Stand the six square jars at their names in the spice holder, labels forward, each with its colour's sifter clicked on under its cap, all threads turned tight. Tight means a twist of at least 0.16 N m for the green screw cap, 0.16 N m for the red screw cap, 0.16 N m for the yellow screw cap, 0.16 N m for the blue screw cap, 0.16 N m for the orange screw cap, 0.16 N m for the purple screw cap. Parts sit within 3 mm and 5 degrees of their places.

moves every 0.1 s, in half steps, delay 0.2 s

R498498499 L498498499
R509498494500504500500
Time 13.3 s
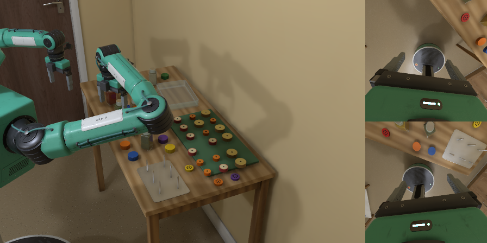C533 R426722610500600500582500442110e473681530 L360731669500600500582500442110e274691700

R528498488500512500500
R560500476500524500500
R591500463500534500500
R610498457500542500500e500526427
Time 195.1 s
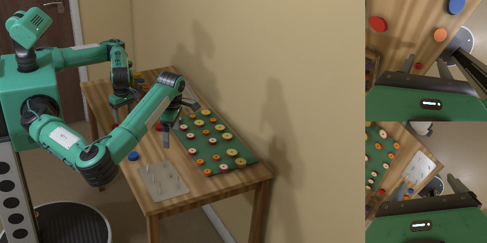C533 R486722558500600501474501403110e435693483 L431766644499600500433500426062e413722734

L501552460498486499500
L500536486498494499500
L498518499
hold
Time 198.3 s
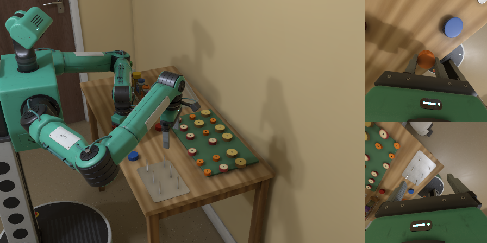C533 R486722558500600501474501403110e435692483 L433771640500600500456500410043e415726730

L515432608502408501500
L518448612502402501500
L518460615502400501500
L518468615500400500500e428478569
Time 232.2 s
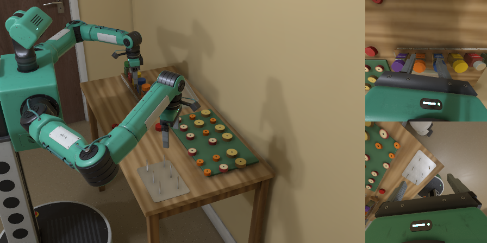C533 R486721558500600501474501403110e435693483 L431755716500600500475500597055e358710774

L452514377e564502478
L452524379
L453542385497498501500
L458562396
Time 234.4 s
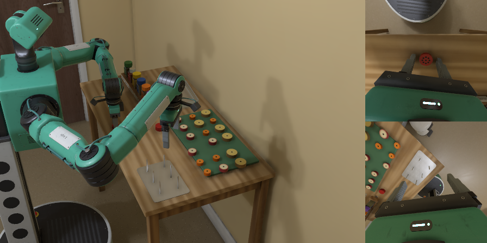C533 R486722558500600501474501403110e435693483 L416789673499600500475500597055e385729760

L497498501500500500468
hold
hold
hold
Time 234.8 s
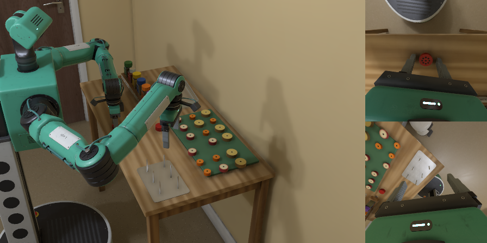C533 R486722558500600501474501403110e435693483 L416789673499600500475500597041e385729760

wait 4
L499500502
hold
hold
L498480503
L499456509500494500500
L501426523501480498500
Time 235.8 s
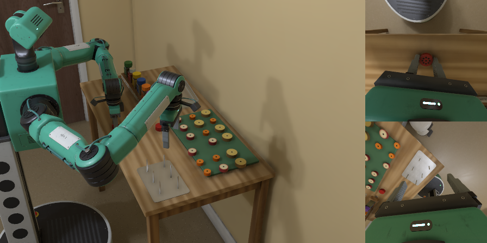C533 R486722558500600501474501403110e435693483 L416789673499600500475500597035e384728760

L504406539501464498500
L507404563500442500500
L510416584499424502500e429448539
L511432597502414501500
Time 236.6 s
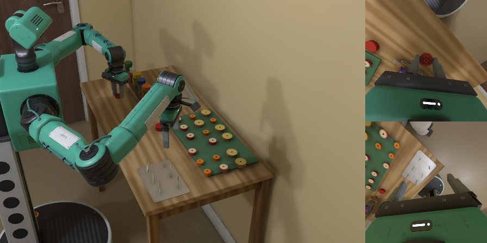C533 R486721558500600501474501403110e435693483 L419757701499600499410500543035e359711774

L511478600503408499500e442488513
L513482601500408500500e450490509
L514484600500410500500e456492504
L512488598502410501500
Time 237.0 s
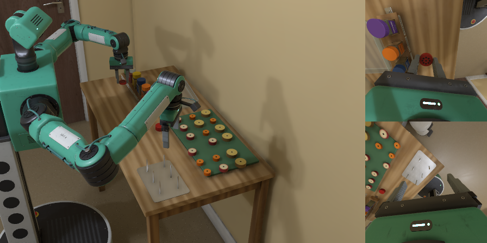C533 R486721558500600501474501403110e435692483 L422752723499600500404499473035e345709777

L512490598503408499500
L511492600503408499500
L511494600502410501500
L512496598502410501500
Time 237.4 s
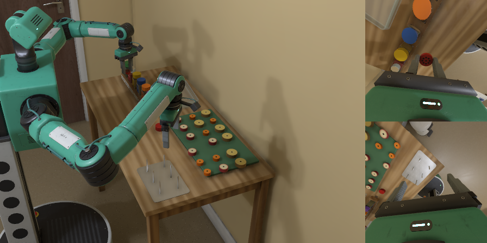C533 R486721558500600501474501403110e435693483 L425749746499600499444499417035e338708777

L512496598503410499500e496496499
L509496589503418499500e498494499
L508498576501428498500e503494499
L508498552501450498500e507502500
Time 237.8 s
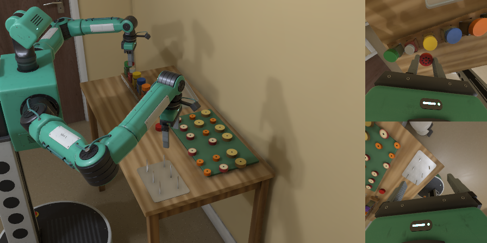C533 R486721558500600501474501403110e435692483 L427749768499600499510499401035e336708777

L503498531503470499500e513500499
L501500513502486501500
hold
hold
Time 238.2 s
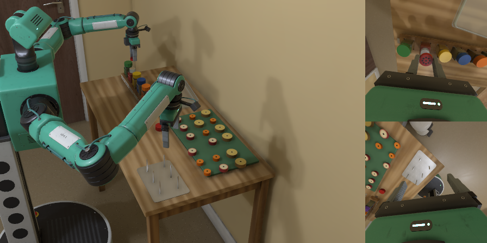C533 R486721558500600501474501403110e435693483 L428749778499600500543500410035e337708777

hold
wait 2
L497498498
hold
hold
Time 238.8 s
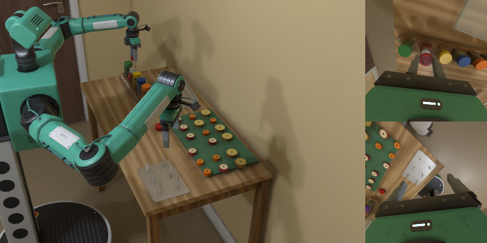C533 R486721558500600501474501403110e435693483 L428749778499600499543500410035e337708777

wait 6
L492512494
L484528491
L484542491
L490546493
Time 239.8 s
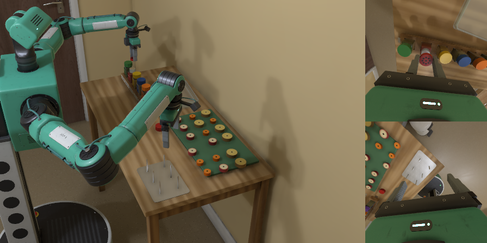C533 R486721558500600501474501403110e435693483 L427751778499600500543500410035e335709777

L495540497
L497532498
L497526498
L498524499
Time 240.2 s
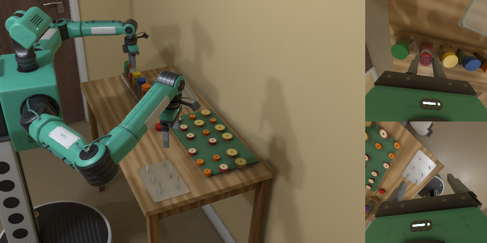C533 R486721558500600501474501403110e435693483 L426761777499600500543500410035e333711777

L498526499
L498530499
L497532501
L497528501
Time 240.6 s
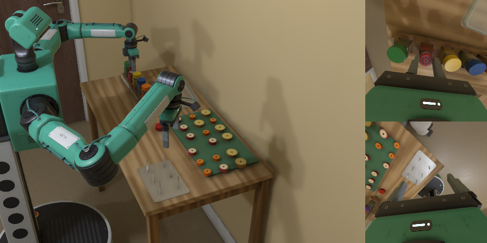C533 R485721558500600501474501403110e435692483 L426764777500600500543500410035e333711777

L498506499
L496486499
L497482498
L497484498
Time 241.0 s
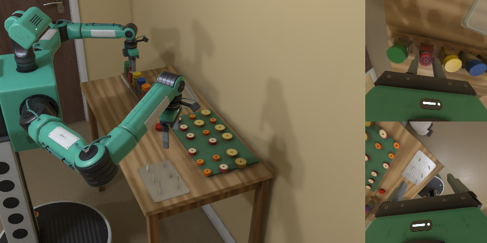C533 R486722558500600501474501403110e435693483 L426764777499600500543500410035e333712777

hold
hold
hold
L498506499
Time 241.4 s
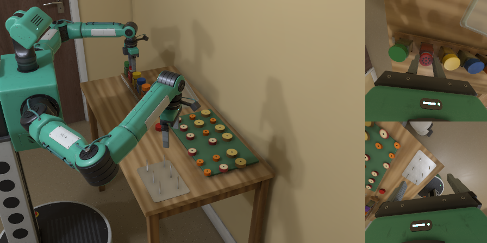C533 R486721558500600501474501403110e435693483 L426762777500600500543500410035e333711777

L497512498500500500520
L497508498
hold
hold
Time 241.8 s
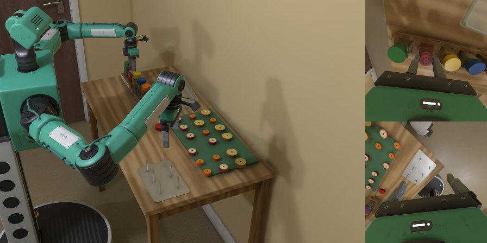C533 R486721558500600501474501403110e435693483 L426764777499600500543500410055e333712777

hold
hold
L499478497
L499456487500498500508
L496448449500494500500e509484501
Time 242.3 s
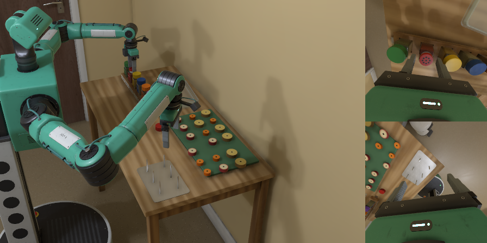C533 R486721558500600501474501403110e435693483 L426762777499600500543500410055e333711777

L498452408500490500500e517486500
L503470383500488500500e532494500
L507490374500486500500e543498498
L514498371500484500500e559498495
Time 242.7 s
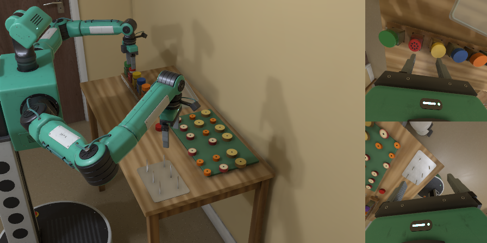C533 R486721558500600501474501403110e435692483 L427753756500600500550500414063e336709777

L521498371497484501500e573500492
L527500373497486501500e587500487
L533500375500486500500e595500478
L539502376500486500500e606498469
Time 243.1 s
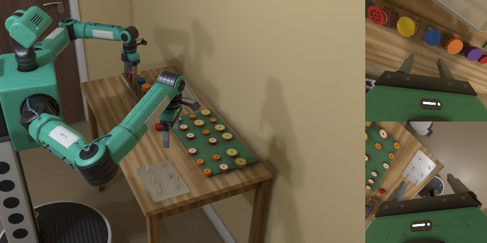C533 R486721558500600501474501403110e435692483 L432753731499600500559500419063e351709776

L546506381498484499500e608502463
L552510385498484499500e615504450
L557514389498486499500e613504442
L563520391498486499500e610506435
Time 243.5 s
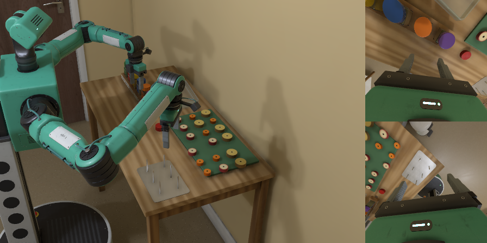C533 R486721558500600501474501403110e435692483 L444755701499600500569501428063e375708768

L567526396500486500500
L570538405500486500500
L569550414499488497500
L555566434499490497500
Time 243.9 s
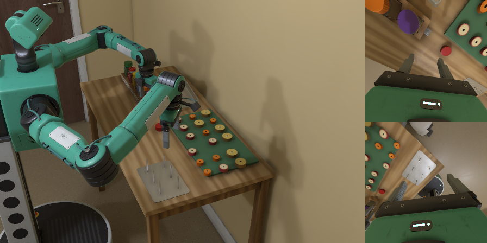C533 R486722558500600501474501403110e435693483 L460762679499600500577501436063e399711752

L541574455498492499500e540536452
L522560479
L508540496
L501520503
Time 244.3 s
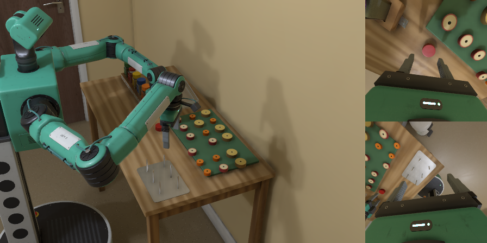C533 R486722558500600501474501403110e435693483 L468775670499600500579501439063e408718741

hold
hold
hold
hold
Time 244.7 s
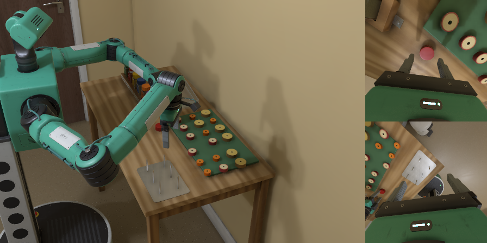C533 R486721558500600501474501403110e435693483 L468778670499600500579500439063e408719741

L498498503
hold
L498498503
hold
hold
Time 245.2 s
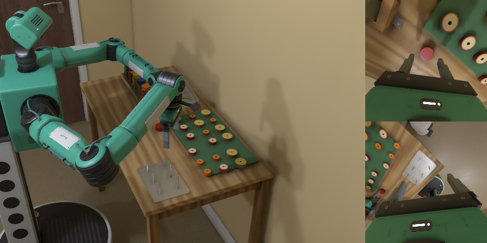C533 R486722558500600501474501403110e435693483 L468778670499600500579500439063e408719741

hold
L501514503
L503532502
L502542501
L499542502
L497528501
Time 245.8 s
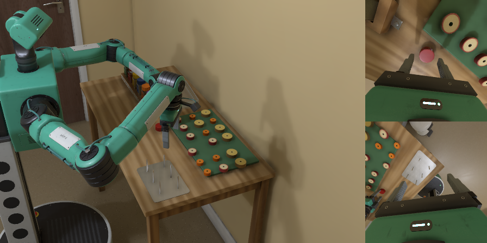C533 R486722558500600501474501403110e435693483 L469783671499600500579500439063e408723741

L497512501
hold
hold
L497498501500500500468
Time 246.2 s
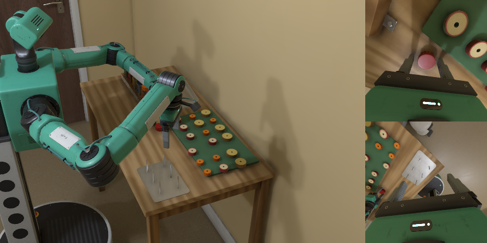C533 R486722558500600501474501403110e435693483 L469788671499600500579500439063e408725740

hold
hold
hold
hold
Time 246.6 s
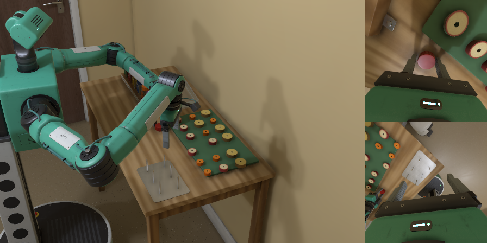C533 R486722558500600501474501403110e435693483 L469788671499600500579501439044e408725740

hold
L498476503
L495450507501498498500e501470506
L492416519501492498500e494454515
L484392533500484500500e485446526
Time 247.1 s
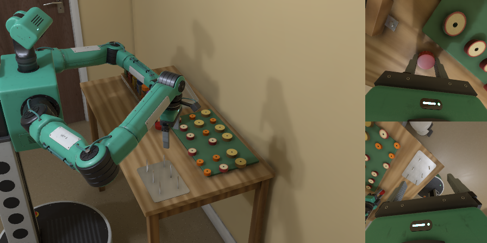C533 R486722558500600501474501403110e435693483 L469783671500600500580500440043e408722741

L475388558499472502500
L467400577499462502500
L458420595500454500500
L453440606502450501500
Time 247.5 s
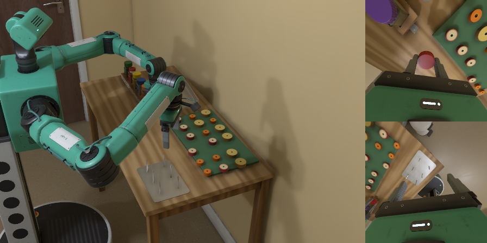C533 R486722558500600501474501403110e435693483 L464760683500600499590500457043e400711750

L450456614502446501500e415478563
L447470619500442500500e407486560
L447480622500442500500e405492553
L447488622501442503500
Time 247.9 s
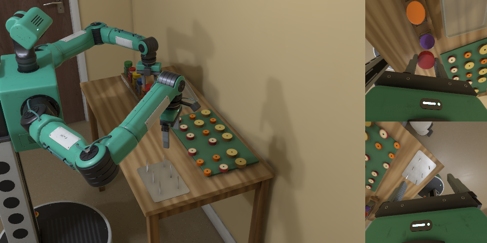C533 R486721558500600501474501403110e435692483 L453749707500600500600500497043e380706765

L447494622502440501500
L449498620500440500500
L446498621500442500500
L446498621502442501500e410498521
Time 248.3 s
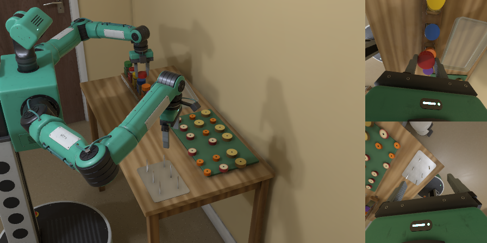C533 R486721558500600501474501403110e435693483 L441748734500600499591500542043e358707774

L447500622502442501500
L450500618502442501500
L453500611502446501500
L457496597503452499500
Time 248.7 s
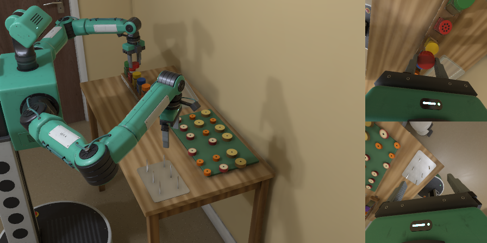C533 R486722558500600501474501403110e435692483 L429748761499600499563501577043e339707777

L469498569503466499500
L482498541500480500500
L492498519500490500500
L497498505
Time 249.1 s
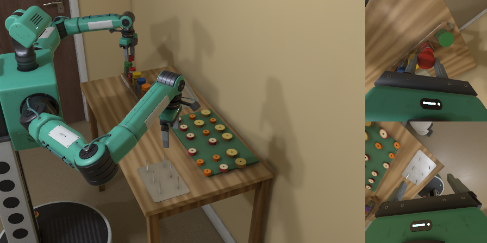C533 R486721558500600501474501403110e435692483 L422748777500600499540501592043e331708777

hold
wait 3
L499498494
hold
hold
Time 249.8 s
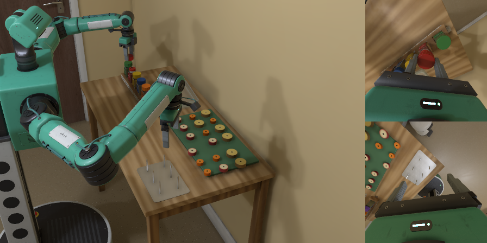C533 R486721558500600501474501403110e435692483 L422748778500600500539501592043e330708777

hold
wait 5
L508514496
L516532494
L515542493
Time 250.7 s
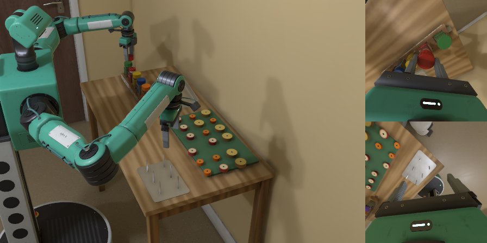C533 R486721558500600501474501403110e435692483 L422748778500600500539501592043e331708777

L509544494
L502540497
L498536499
L497528501
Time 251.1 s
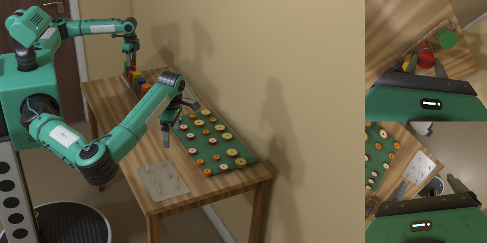C533 R486721558500600501474501403110e435692483 L426758777499600500539501592043e333710777

L498522499e502500501
L498514499e504496501
L498506499500508500500
L498508499500546500500
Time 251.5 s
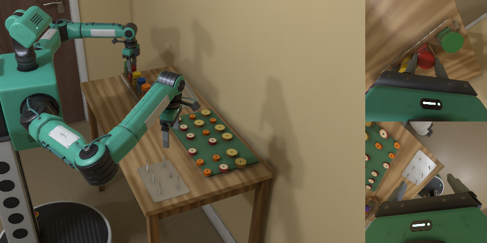C533 R486721558500600501474501403110e435693483 L426764777500600500539500592043e332710777

L498508499500588500500
L498506499500606500500
L498506499500610500500
L498506499500610500500e504498501
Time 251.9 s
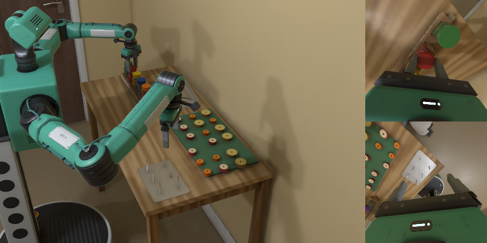C533 R486721558500600501474501403110e435693483 L426764777500600500575500567043e332711778

L497506498500610500500
L497506498500612500500
L497506498500612500500
L498506499500610500500
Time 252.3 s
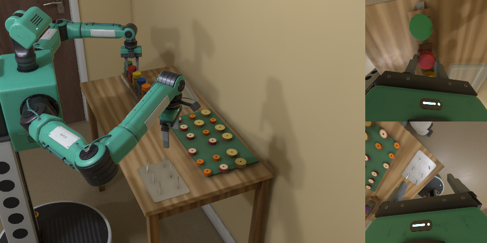C533 R486721558500600501474501403110e435692483 L426764777500600500599500490043e332711777

L498506499500610500500e504498501
L498506499500610500500
L497506498500610500500
L497506498498610499500
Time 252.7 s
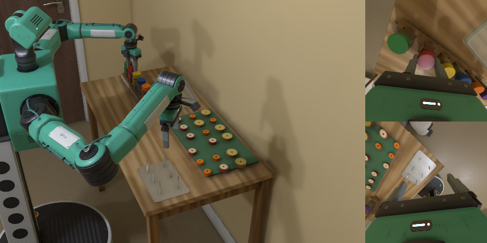C533 R486721558500600501474501403110e435692483 L426764777500600500559500419043e333711777

L497504498497612501500
L497504498499612502500e504498501
L497504498497610501500
L497504498497610501500
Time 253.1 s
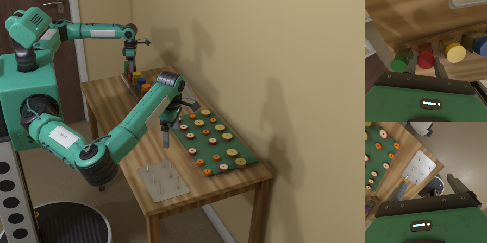C533 R486721558500600501474501403110e435692483 L426764777500600500480500402043e333711777

L497504498497610501500
L497504498497612501500e504498501
L497504498499610502500
L497504498499610502500
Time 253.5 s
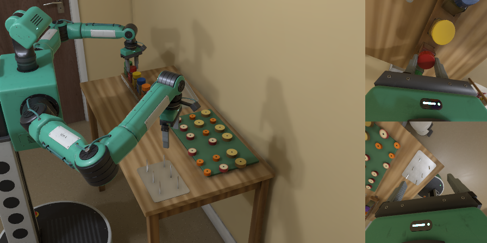C533 R486721558500600501474501403110e435692483 L426765777500600500414500449043e333711777

L497504498499612502500
L496504499497610501500
L496502499499610502500e504498501
L497502498499612502500
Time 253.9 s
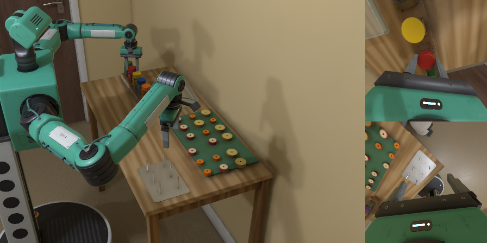C533 R486721558500600501474501403110e435692483 L426765777500600500405500530043e332711777

L497502498499608502500
L497502498499596502500
L497502498499578502500
L497502498499546502500e506494502
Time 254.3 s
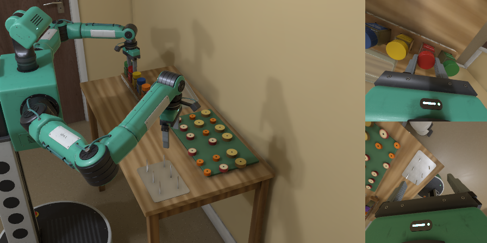C533 R486721558500600501474501403110e435692483 L426765777500600500456500590043e332711777

hold
hold
hold
L498502499499498502510
